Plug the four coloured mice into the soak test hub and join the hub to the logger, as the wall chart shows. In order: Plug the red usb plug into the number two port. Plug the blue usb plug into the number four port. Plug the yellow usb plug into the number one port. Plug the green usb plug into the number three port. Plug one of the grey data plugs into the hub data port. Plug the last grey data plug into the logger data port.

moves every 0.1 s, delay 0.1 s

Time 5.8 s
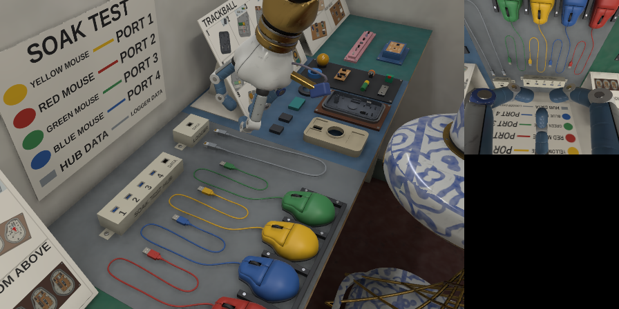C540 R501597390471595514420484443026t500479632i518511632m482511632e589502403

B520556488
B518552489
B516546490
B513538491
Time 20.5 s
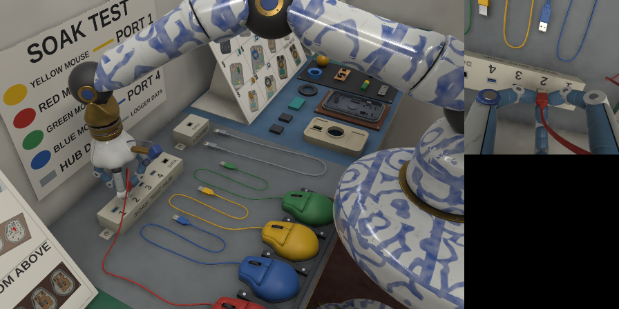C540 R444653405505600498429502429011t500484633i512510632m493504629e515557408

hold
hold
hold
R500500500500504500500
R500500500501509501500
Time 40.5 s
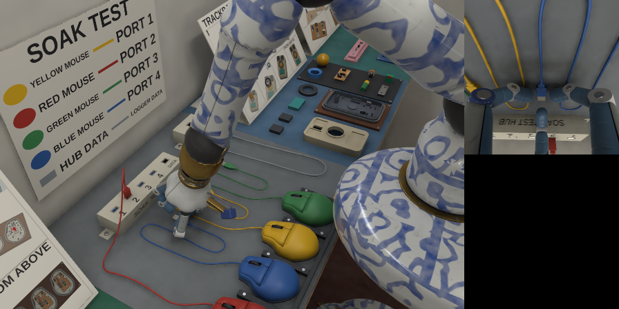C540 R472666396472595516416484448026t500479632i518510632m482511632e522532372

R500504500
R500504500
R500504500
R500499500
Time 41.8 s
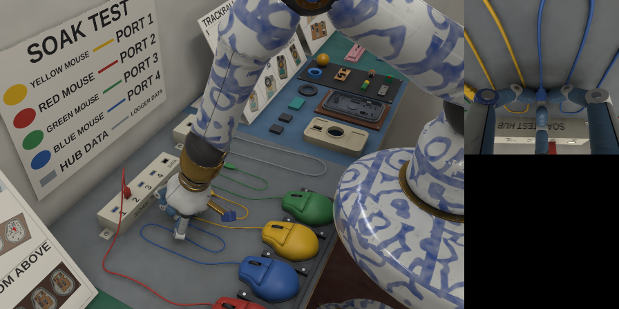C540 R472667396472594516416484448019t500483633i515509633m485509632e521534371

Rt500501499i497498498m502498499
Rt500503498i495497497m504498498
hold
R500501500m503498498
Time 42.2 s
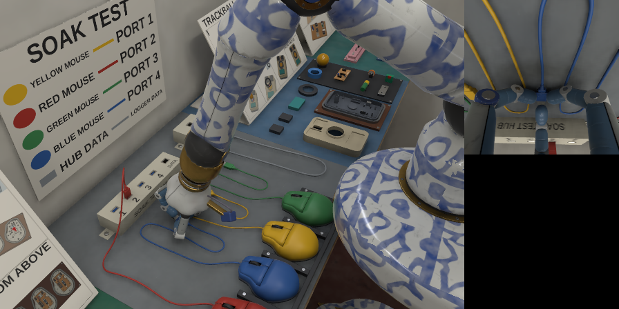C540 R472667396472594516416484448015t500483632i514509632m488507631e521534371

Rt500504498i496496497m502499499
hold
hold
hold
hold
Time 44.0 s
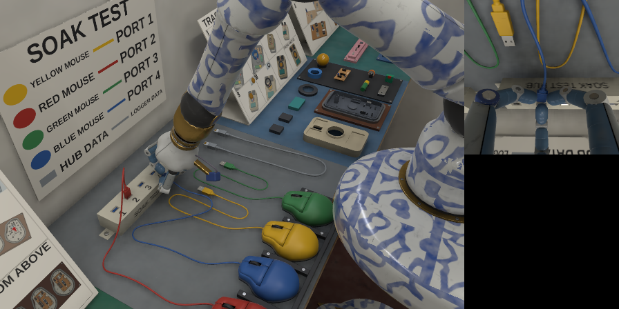C540 R462658419460589523418477448013t500484632i513510632m490506630e521533375

Re499502493
R500500500501500500500e499501497
Re500500498
hold
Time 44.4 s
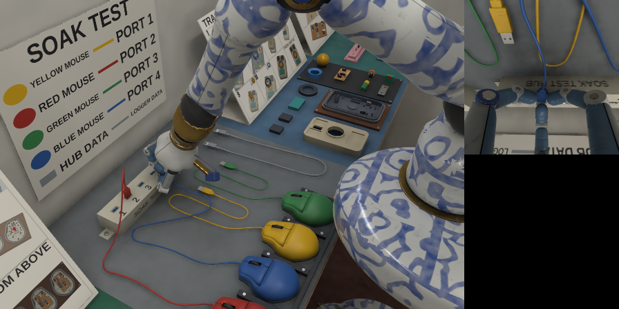C540 R462658419460589523418477448013t500484632i513510632m490506630e520534374

Rt500503499i497496498
R500501500t500501500i499499500
R500502500t500499500i501500500
R500503500t500498500i501501500m499501500
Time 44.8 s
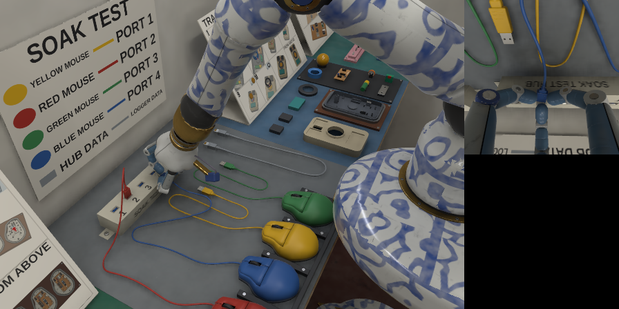C540 R462658419460589523418477448013t500484633i513510633m490506630e520534373

R500503500m498501500
R500503500i501501500
R500502500
R501502500
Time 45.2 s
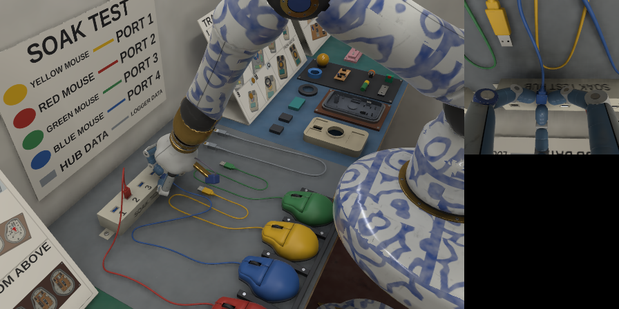C540 R462660419460589523418477448016t500482633i514511632m489507630e520536373

R501502500
R500502500i501499500m499500500
hold
hold
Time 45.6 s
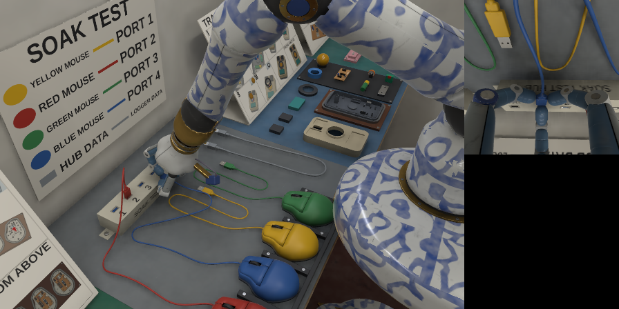C540 R462660419460589523418477448016t500482633i513510631m488507629e519536372

Rt500502500i501498501m498501503
Rt500502499
Rt500505497i497496498m502499500
Rt500505497i495496497m504498498
R500501500t500503499i497497498m502499499
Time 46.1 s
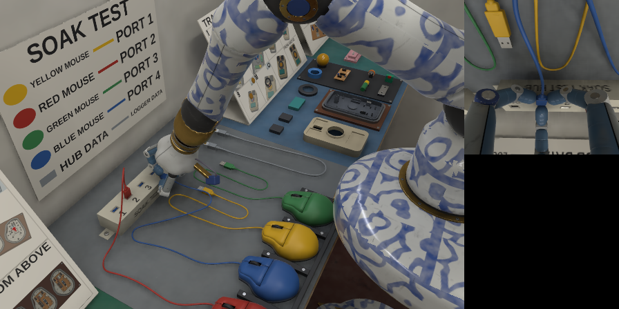C540 R462660419460589523418477448015t500484632i513509632m487507630e519536372

R503498498i498498499
R507494496499500499500i497498498m502498499
R512495494498500496500t500504498i496497497m504497498
R515501493496500493500i495496497m505497498
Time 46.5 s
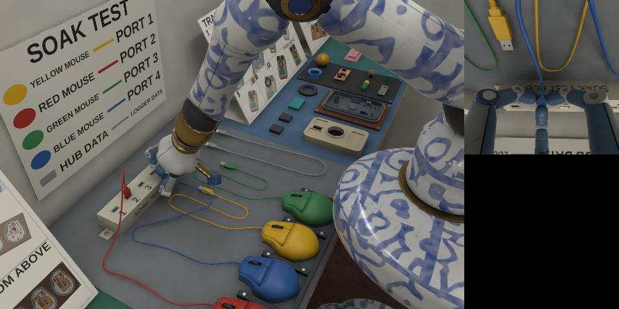C540 R463659418461589523418477448014t500484632i513509631m488507630e520535372

R511505495495500491500t500505497i494496497m505497497e519488586
R503501500496500492500t500505497m506497496e521498591
R499498502495500492500t500506497i493495496m506496495
R498499501494500492500m507496495
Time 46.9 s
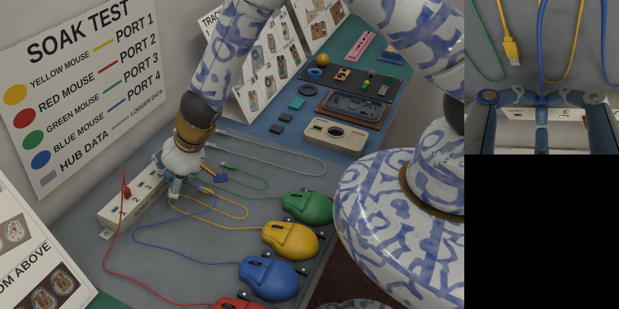C540 R467659416472594518415484449012t500485632i512509631m489506631e528531406

R499502500493500490500
R499503501492500487500
R499503501491500486500
R499502500492500488500m506496495
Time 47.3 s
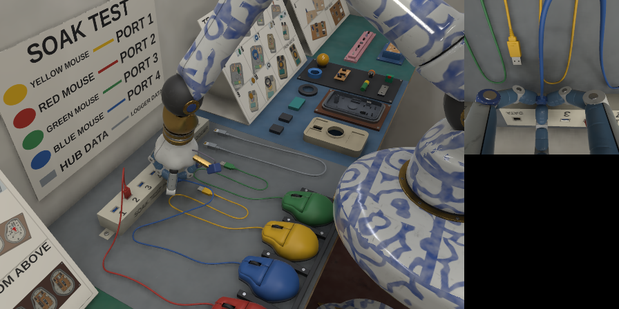C540 R467659416485598510413492451012t500485632i512509631m489506631e530537417

R497501501494500492500t500505498i494496497
R494500503
R493498505t500504498i495496497
R493496504m505497496
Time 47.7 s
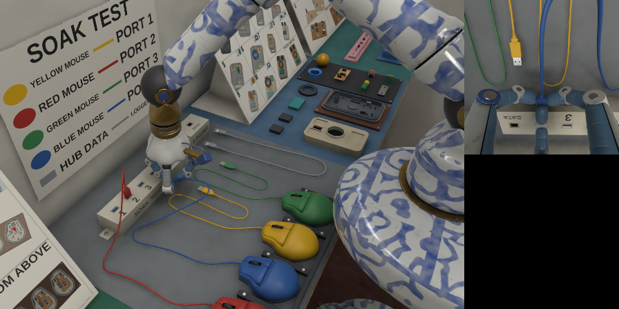C540 R466660417497600501413498451012t500485632i512509631m490506630e529544423

R493496504m504497496
R493495504i497496498m501499498
R494496503m499500501
Rt500503499m498501502
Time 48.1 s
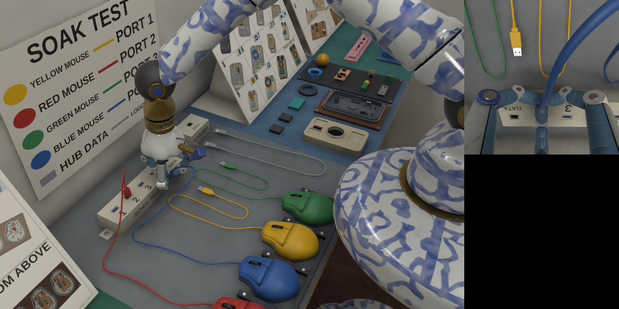C540 R463658418497600501413498451009t500485632i512509632m493504627e529545424

hold
Rt500501500i498497498m497502502
Ri499498498m497502502
Rt500500499
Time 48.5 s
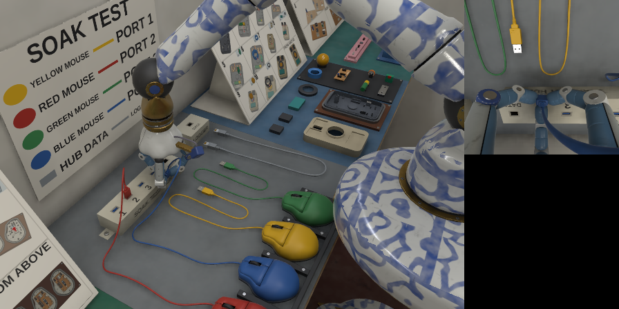C540 R462658419497600502413498451011t500485633i512509632m491505629e529545424

R500500501
R499499501t500501499
R498499501i497497498
R498500501t500503499i496497498m501500499
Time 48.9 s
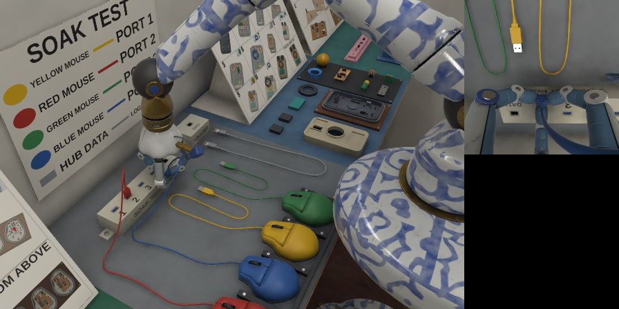C540 R462658419497600502413498451014t500484632i513509632m489506631e529546424

R498500501m502499499
R499499501
R500498500
R503497499
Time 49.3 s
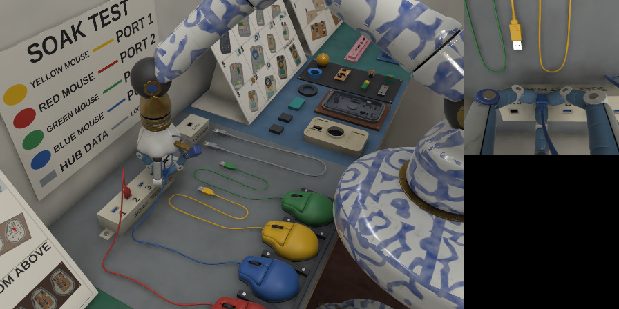C540 R461657419497600502413498451012t500484633i512510632m491505630e529546424

R504494498m499500501
R504489498
R503489498t500502499i498496498m499501501e505494501
Re503499502
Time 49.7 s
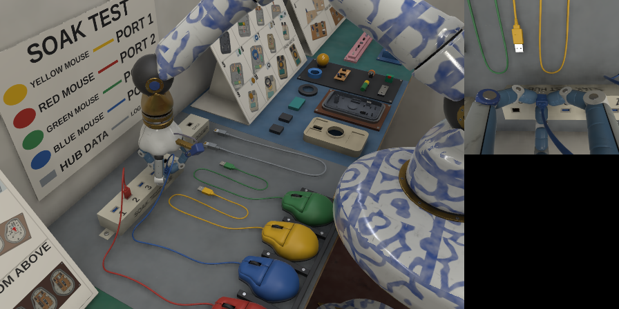C540 R462655419496600502413498451012t500484633i512510632m490505630e530543423

R501499500500500499500
hold
Ri499497498m499500500
R497498501499500498500t500504498i496495497m502499499
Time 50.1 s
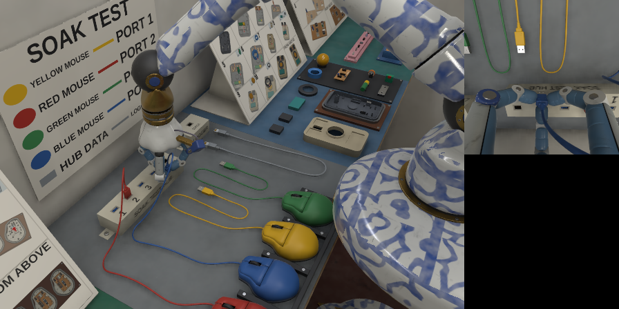C540 R463653419497600502413498451013t500484633i512510632m490506631e531543424

R492496504497500495500t500506497i493494495m504497497
R488496507495500491500i493493494m505497497
R484498508494500489500t500507497i492492494m504497497
R485501507495500491500
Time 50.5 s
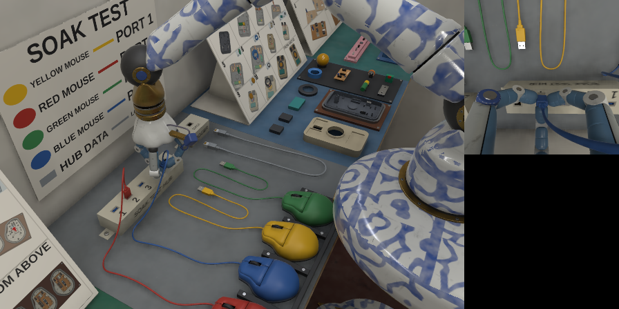C540 R459652421506600497413504451009t500485633i510511632m493504628e526552424

R489505506497500495500t500508496i492490493m503498498
R494506504498500498500t500508495i491489492m504498498
Ri492490492m503499498
Rt500507496i493490493m502500499
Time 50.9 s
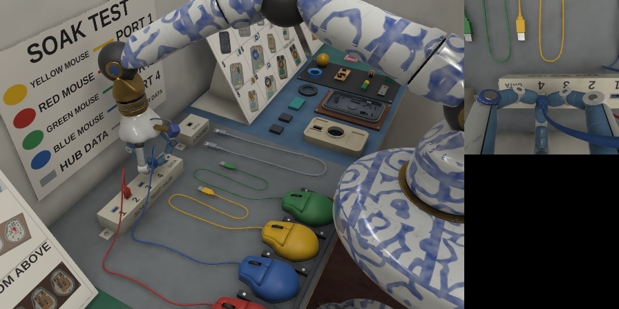C540 R456654423513599491413507450008t500485633i511511632m494503628e522560423

R500499500501500500500t500506496i494490493
Rt500506497m501500500
Rt500505497i495490494m500501501
R500500500
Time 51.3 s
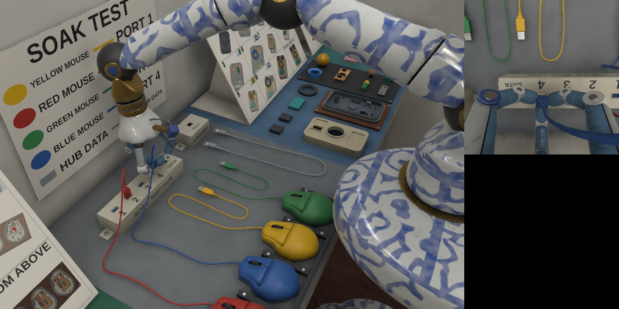C540 R455654423514599492413508450008t500485633i511510632m494503628e522560422

R499501501498498501500
R498502502495495502500t500504498i497491496m498500501
R498502502494495502500t500503498i498492496m497501501
R498502502495496501500
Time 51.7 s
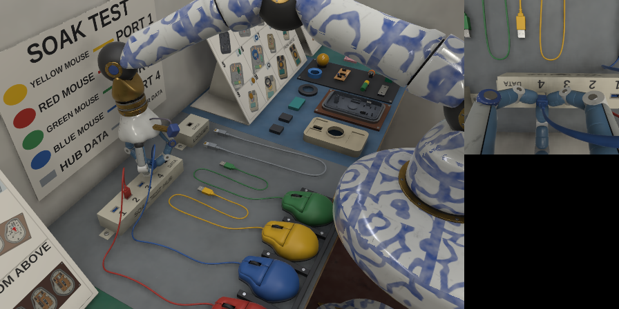C540 R455654423513599490415505447009t500485633i511510632m494504629e522561423

R498503501497497501500
R498504500t500504498
R499503500t500505498i495493495m501499500
R500504500t500506497i494492494m502499498
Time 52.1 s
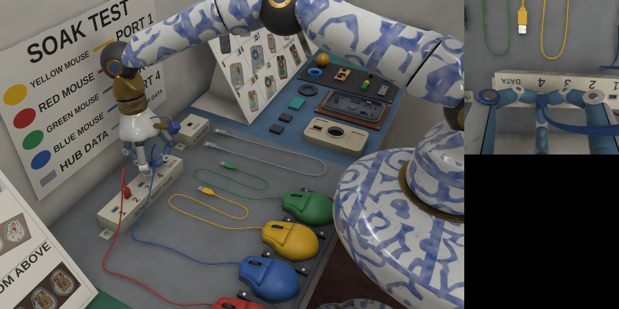C540 R454655424512598485417501444011t500484633i512509632m492505630e522564424

R499505500t500507496i492491493m504497497
R499506500t500509495i490491492m505497496
R499506501t500510495i489490491m505497496
R500500500t500511494i486488488m506497495
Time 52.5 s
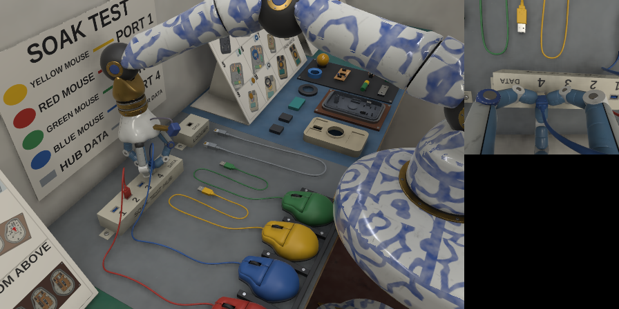C540 R454656424511598485417501444008t500485632i512509632m495503627e522565424

Rt500511494i486487487m507496495
Ri486486486
hold
hold
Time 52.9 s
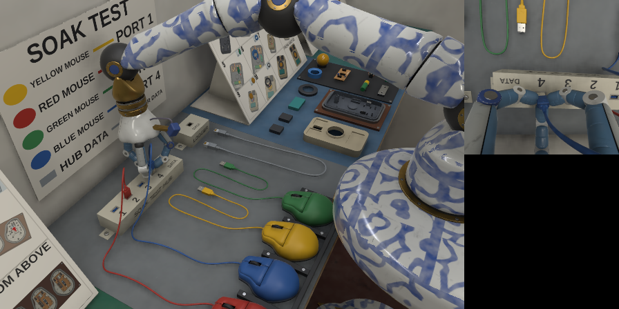C540 R454656424511598485417501444007t500486632i511510632m495503627e522565424

hold
R501499500t500509495i487487487m505497496
R501498500
R500498501500502501500t500508496i488487488m504497497
R500499501499503502500m504498497
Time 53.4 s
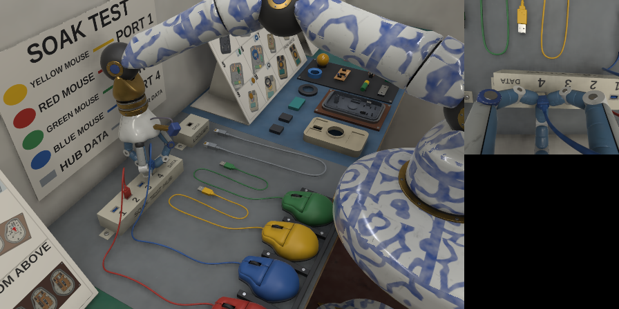C540 R454656424511598485417501445007t500486632i511510632m495503627e522564425

R500500501499503502500i489488489
R500500501499503502500t500507497m503498498
Ri490488489
R500500500m503499498
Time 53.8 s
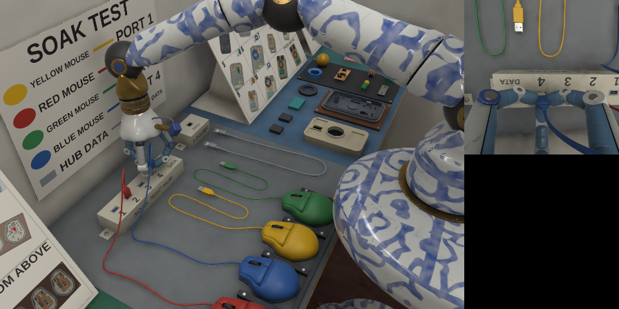C540 R454656424508598484415498448007t500486632i511510632m495503628e523563426

hold
hold
Rt500504499i494490493m499501501
R500501499
hold
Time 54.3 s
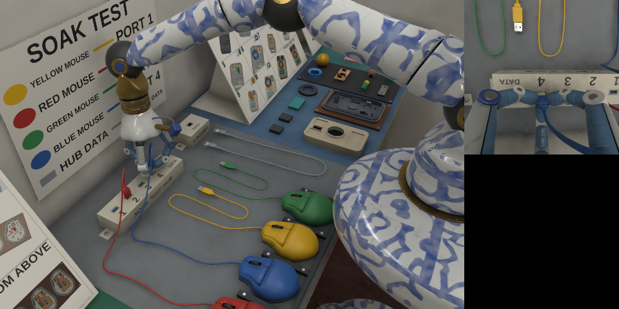C540 R454656424508598484415498448007t500486633i511510632m495503628e524563426

R500502500t500504498i495492494m498501501
R500503500t500503499i496493496m497501502
R500504500
R500504500
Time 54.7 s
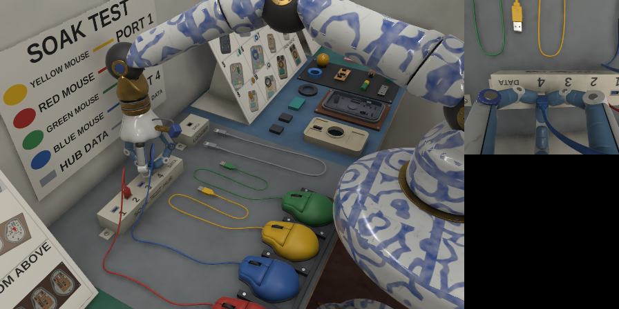C540 R454657424508598484415498448009t500485633i511510632m493504629e523564426

R500504500t500504498i495492494m501499499
R500505500t500505497i494491493m502499498
Rt500506497i492490492m504498497
Rt500508496i490489491m505497496
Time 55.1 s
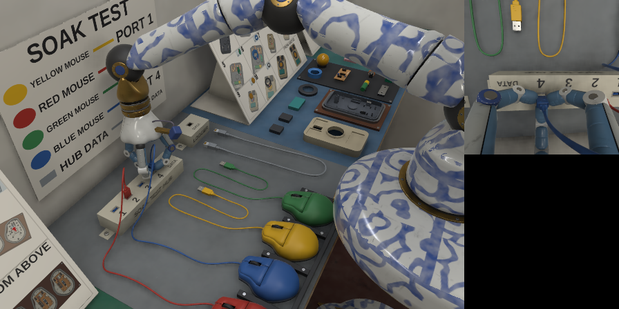C540 R454658424508598484415498448009t500485633i512509632m493504629e523564426

Rt500509496i487487489m507496495
Rt500510495i487487488m506496495
Rm506497495
hold
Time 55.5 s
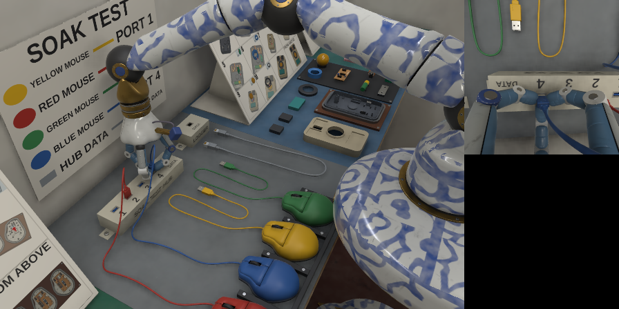C540 R454658424508598483415498448007t500486632i512509632m495503628e523564426

Rt500508496i488490489m505497496
Rt500504499i494494496m502499499
R500501501t500499500i500499500m499500500
R500500501i501500500
R500500500501500500500t500498500i502501500m498501500
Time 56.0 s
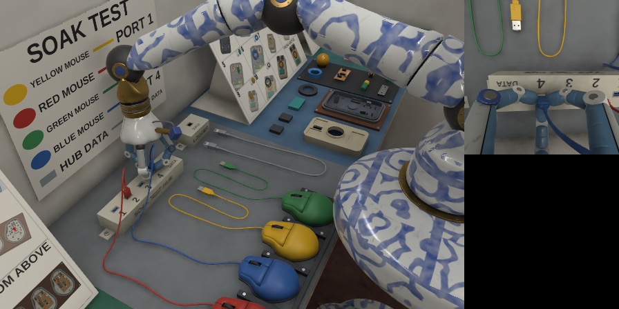C540 R454658424508598484415498448008t500485632i512510632m495503628e523564426

R501498500503501501500t500498500i502501500m497502500
R501497500505501503500t500497500i502501500
R501496500506501504500i502501500
R501495499506501504500t500499500
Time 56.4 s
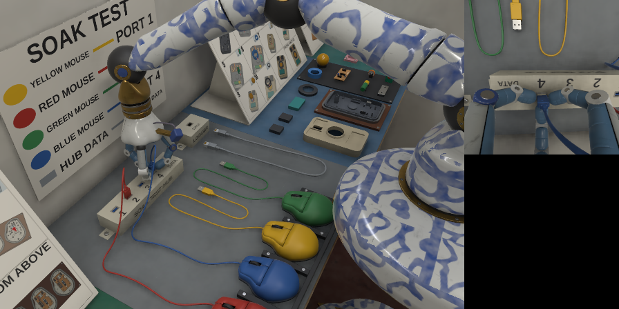C540 R454657424505599489414498449014t500482632i514511632m492505628e524561426

R502495499506501503500i501499500m496502502
R502495500506501503500m494503503
R501495500506501504500i500498500m494504503
R502495499505501504500i500499500m495503503
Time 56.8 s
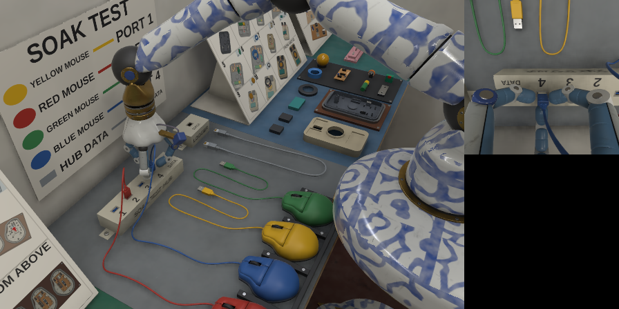C540 R454656424500600497414499450018t500482632i515511632m488507630e525554425

R502497499504501503500i500499500
hold
hold
Rt500501500i500499500m500500501
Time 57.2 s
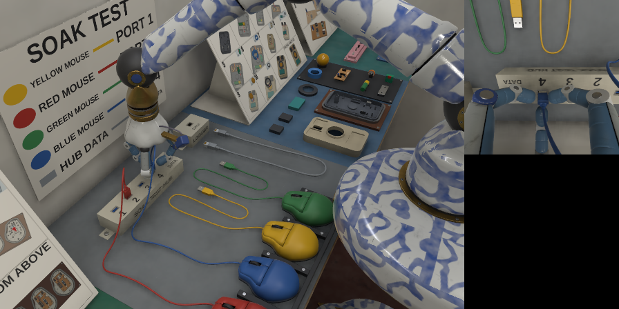C540 R455655424497600502413498451020t500482632i516510632m485509632e527550423

Rt500505501i496497501m503498501
Rt500505500i496497500
Rt500505500i500499500m504497500
Rt500500499i498499499m501499499
Rt500504496i492495494m507496494
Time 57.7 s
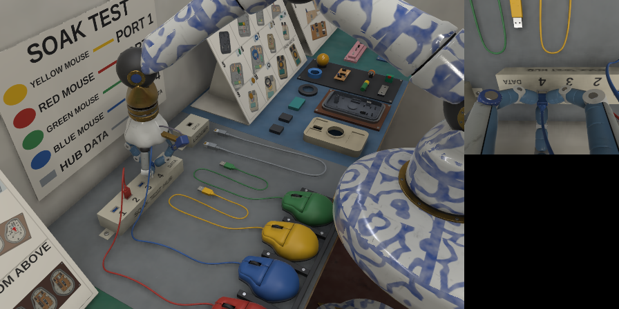C540 R455655424497600502413498451013t500486633i513508633m488507633e526550423

Rt500506495i489494492m509495492
R500501500t500507496i489494493m509495493
R500502501t500508496i488494492m511495493
R499504501t500509495i486492490m512494492
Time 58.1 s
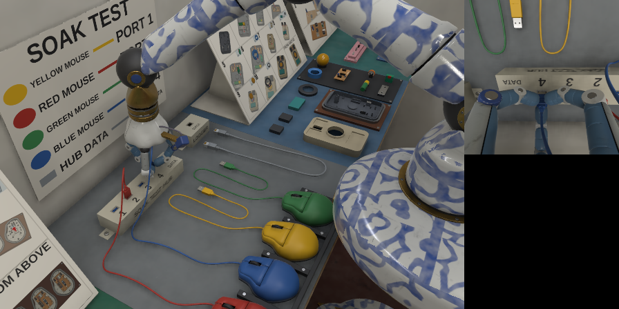C540 R455655423497600502413498451009t500488631i512507631m490506630e526550423

R499507501t500510494i485491489m514493490
R499508501t500511493i483490487m515492489
R499509501t500512492i482490486m516491488
R499511501m515492488
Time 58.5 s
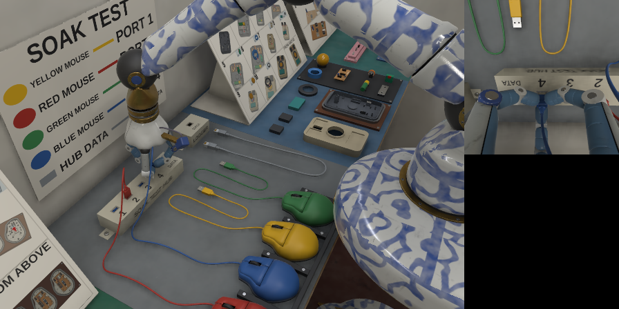C540 R455656423497600502413498451009t500488631i512507631m490505630e526550423

R499512501i483490487m515492489
R499512501
R499512501
R499512501500500499500
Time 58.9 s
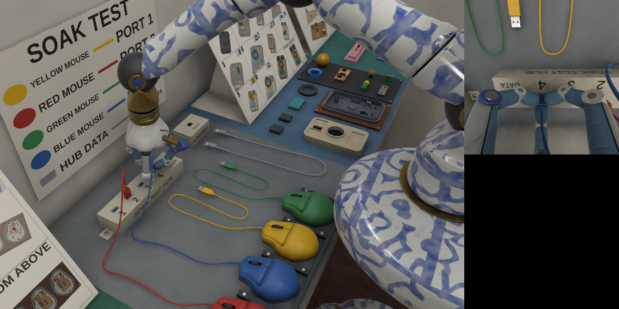C540 R455657423496600502413498451009t500488631i512507631m490505630e526551423

R499512501t500513492i482490486m516491488
hold
Rt500514491i481489485m517491487
hold
R499508501
R499504501
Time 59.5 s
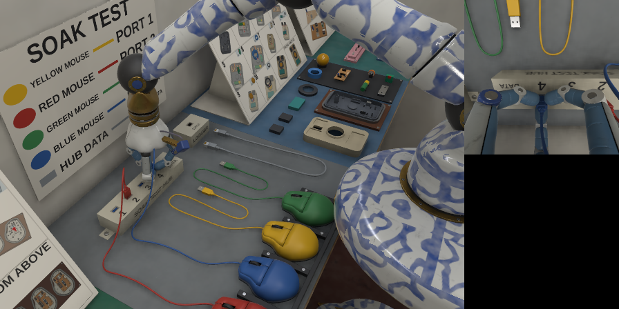C540 R455658423497600502413498451009t500487631i512507631m490505630e525552423

R499502501
R499499501
R499497501t500513491i482490485m516492487
R499496501t500512491i483490486m515492488
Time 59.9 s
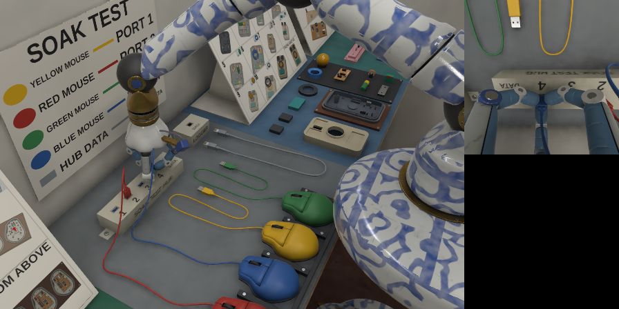C540 R455657423497600502413498451009t500488631i512506632m490505630e526551423

R499496501t500511492i484491487m514493489
Rt500510493i485492488m512493490
Rt500509494i486492489m511494491
Ri486493489
Rt500508495i488494491m509495493
Rt500503498i494497496m504497497
Rt500499500i501500500m501500500
Ri501501500m499500500
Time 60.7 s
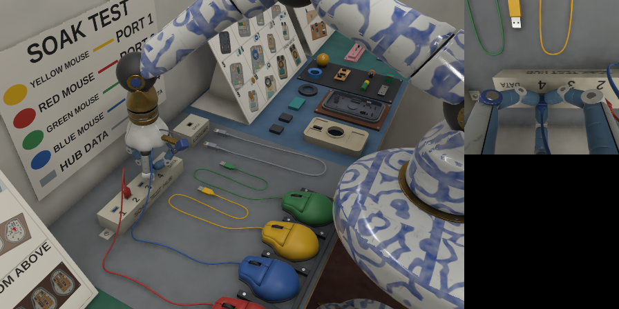C540 R455657423497600502413499451009t500488632i512506633m490505631e526551423

Rt500498500i502501500m499501500
Rt500498499i501502499m498501499
Rt500496499i503502499m496502499
Rt500494500i505504500m494504501
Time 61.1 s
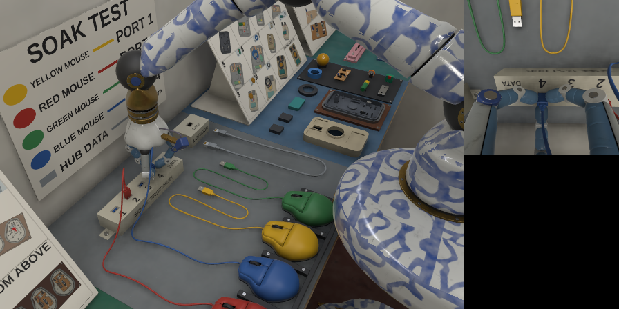C540 R455656424497600502413498451013t500485632i514507633m489506631e526551423

Ri504503500m494503501
Ri502502500
Rm497501501
Rm499501501
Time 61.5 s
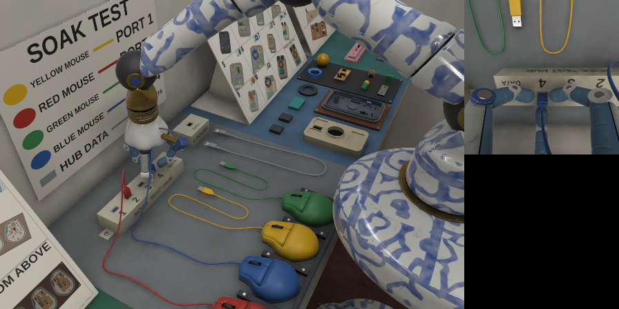C540 R454656424497600502413498451025t500480632i518511633m483509632e526551423

hold
hold
R500485500
R500469500
R501455500
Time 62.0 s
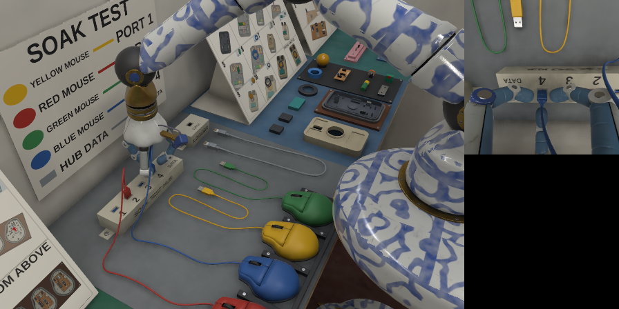C540 R454652424497600502413498451026t500479632i518511632m482510633e526550423

R503451499500500501500e515474499
R515455497502500504500e526463500
R530464495504500507500
R544480493506500510500
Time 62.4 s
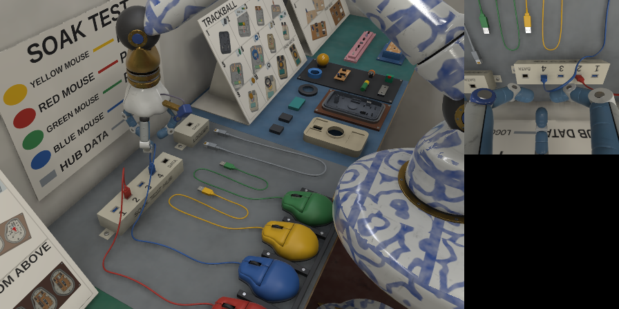C540 R460632423491599505413495450026t500479632i518511632m482510633e538531421

R551496492507500512500
R549512492507500512500
R541524493506500510500
R525535495503500506500
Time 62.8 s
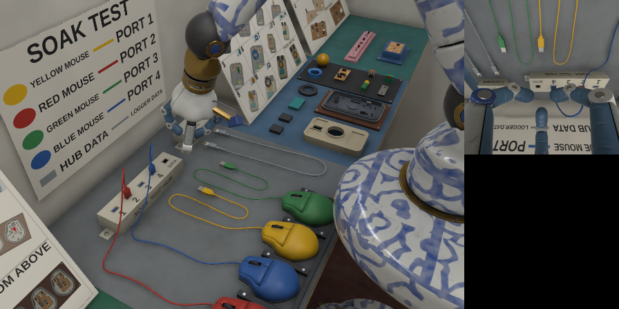C540 R479635420474595516415485449026t500479632i518511632m482510633e550515411

R512542497501500502500
R503544499
R499542500501500501500
R499537501501500501500e469523488
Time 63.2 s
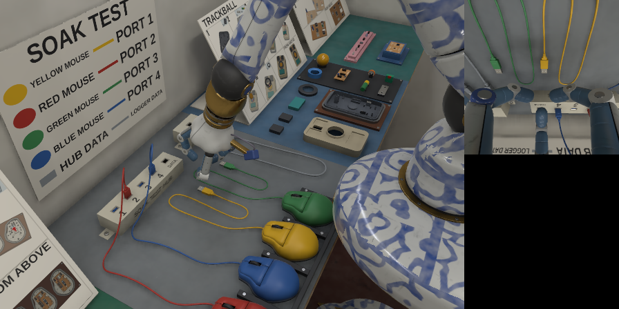C540 R483651419472595516415484449026t500479632i518511632m482510633e541519405

R500532500e484524519
R499520503e494517526
R498508500e499507512
Re500502503
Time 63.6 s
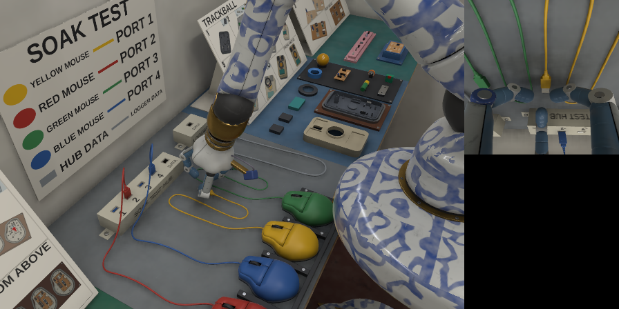C540 R483663419473595516415484450026t500479632i518511632m482510633e532527406

hold
hold
hold
R501501499
